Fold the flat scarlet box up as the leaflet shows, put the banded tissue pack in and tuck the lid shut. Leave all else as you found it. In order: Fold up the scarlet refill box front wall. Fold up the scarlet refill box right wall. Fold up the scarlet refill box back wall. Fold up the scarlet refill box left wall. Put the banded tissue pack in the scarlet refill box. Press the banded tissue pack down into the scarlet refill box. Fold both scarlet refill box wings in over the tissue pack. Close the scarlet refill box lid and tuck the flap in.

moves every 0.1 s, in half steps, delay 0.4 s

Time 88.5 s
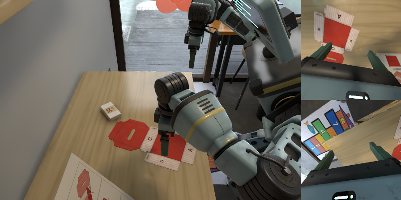C541 R547633473500600499476499403110e584596538 L514647369500600500475500403110e561610310

hold
R500496500e496506500 L500496500
R500484500e487512499 L500484500e493510501
R501470498e486510496 L501470498e489510504
R501460498e488502492 L501460498e489502504
R503452499e489494491 L501452498499500502500e490492507
R500450500499500502500e493482492 L500452500e492482507
R500456500e496478494 L500456500e495476506
R500456500e497474492 L499454502e495472506
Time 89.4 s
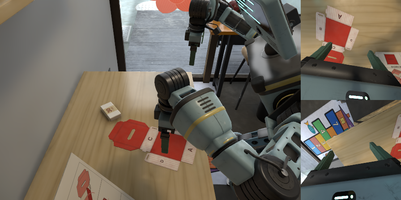C541 R547627473500600499476499403110e581597537 L514641369500600500475500403110e559611310

R500454500e498470490 L500452500e495470506
R500454500e498470490 L500454500e497472507
R500460500e499472493 L500462500e498474505
R500458500e499472493 L500458500e497472507
R500458500e499470493 L500458500e498468505
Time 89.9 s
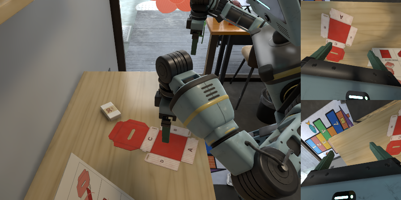C541 R547614473499600499476499403110e580591535 L514628369499600500475500403110e558604312

R498458499e500468491 L500458500e500462504
R500462500e501470494 L500464500e503464503
R500466500e503468497 L500466500e504462502
R498474499e504468500 L500474500e506462501
R497488501e504480500 L499488502501500498500e505480498
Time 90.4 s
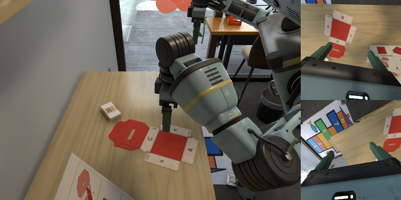C541 R547603473499600499476499403110e580583533 L514616369499600500475500403110e557596314

R499500502501500498500
hold
hold
L501498498
hold
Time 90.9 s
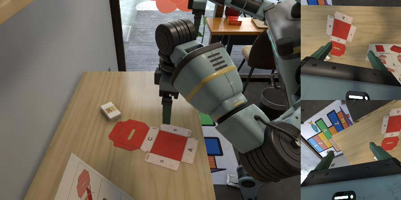C541 R547598474500600499476499403110e581578533 L514612369500600500475500403110e558590314

L500500500
L500502504
L500504509503498499500
L501508513505496498500
L502510521510496498500
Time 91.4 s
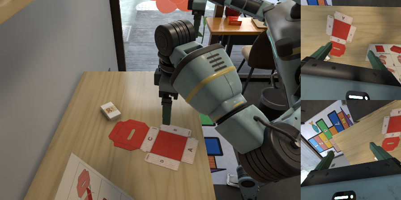C541 R547598473500600499476499403110e581577533 L514611369500600500475500403110e558589314

L503514528512494499500e504502495
L505516533514492498500
R500500500 L507518538518490495500
L509522544520488494500e501508498
L511520549523486493500e501508498
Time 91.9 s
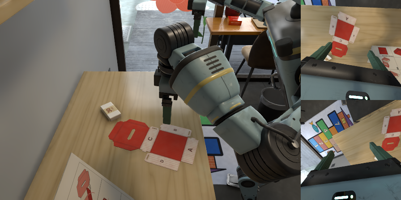C541 R547597473500600499476499403110e581577533 L515614373502600506479506403110e558590314

L513520554525482489500e501512498
L515520559526480486500e501512498
L518520563530478483500e504510495
L521516566531476479500e504512495
L522512567533472475500e504514495
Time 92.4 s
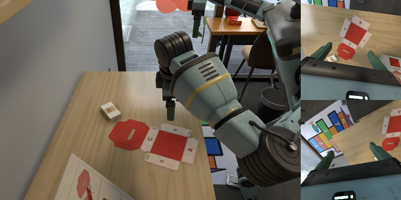C541 R547598473500600499476499403110e581578533 L518619386507597525492526404110e558593314

L523512570533470471500e504516495
L523504570534466467500e503516497
L522500569534464463500e503518497
L520496568534462458500e508518493
L514492566535458452500e507518494
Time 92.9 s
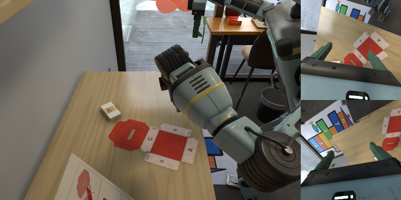C541 R547598473500600499476499403110e581577533 L524623403517583553523549416110e559596313

L510490561533456447500e507518494
L504488554533456442500e507520494
L498484549532454438500e507518494
L487482544534452434500e507518494
L479482537533452432500e505516498
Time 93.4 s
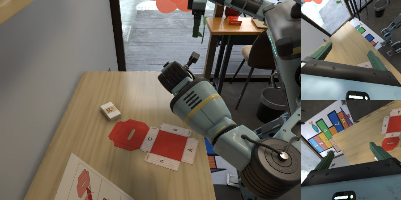C541 R547598473500600499476499403110e581577533 L529622421520555581570550449110e560601312

L469480530531452431500
L459482523532452429500
L451482517532452429500
L443484509532452429500
L438488505532452429500
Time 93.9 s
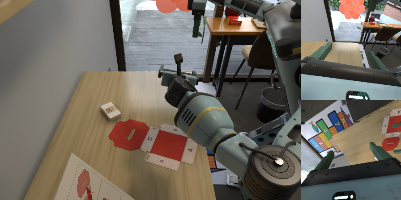C541 R547597473500600499476499403110e581577533 L526618432506523597599508492110e561604311

L435492499531452431500
L434496495529452432500e487502514
L440504493526454433500
L447516491521454433500
L454524490518456436500
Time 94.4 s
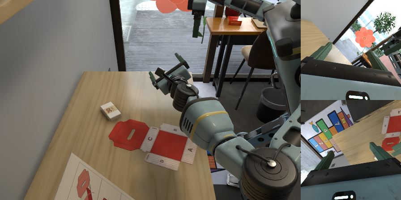C541 R547597473500600499476499403110e581577533 L511614435470504595576441526110e561608312

L466534489514458436500e481500522
L481540489509462436500e483504523
L497548488504464438500e482500525
L510552487500466441500
L523556488496470441500
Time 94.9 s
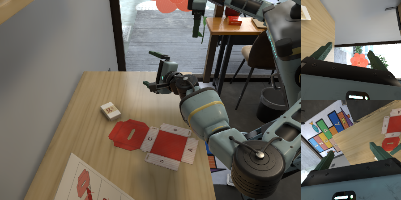C541 R547597473500600499476499403110e581577533 L496619433437519575506405530110e556608318

L534554487492472444500
L543550487489474447500
L553546484485478450500
L558542482484482453500
L562536480482484457500
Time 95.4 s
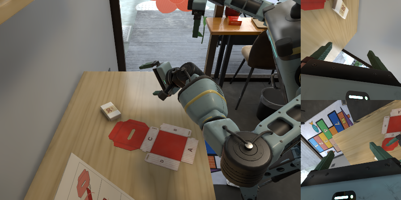C541 R547597473500600499476499403110e581577533 L500633430438557554447419525110e551607324

L564528479481486459500
L563520478480488462500e488498521
L560516479480490467500
L556512477480494471500
L552506477478496475500
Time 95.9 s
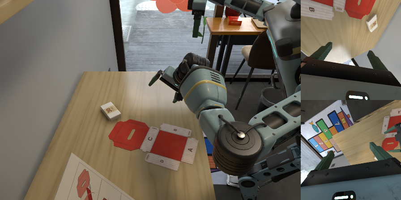C541 R547597473500600499476499403110e581577533 L515643424461586533415452523110e548604329

L547502479481496478500
L541500481483496479500
L535498481486498483500
L530498483487498485500
L524498487490498489500
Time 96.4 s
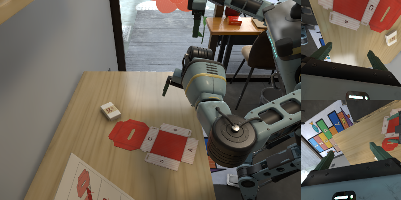C541 R547597473500600499476499403110e581577533 L530646418482597514405479524110e546603333

L518498490493500492500
L511498494495500496500
L505500498496500498500
hold
L500500500
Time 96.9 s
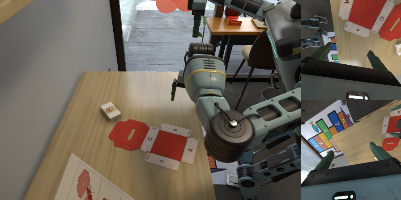C541 R547597473500600499476499403110e581577533 L537645413493600503403493523110e545602335

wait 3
R501500498498500499500
R503502493495500498500
R507504485491500496500
R509506480489500495500e503500503
R512506473486500492500e501500503 Le500508500
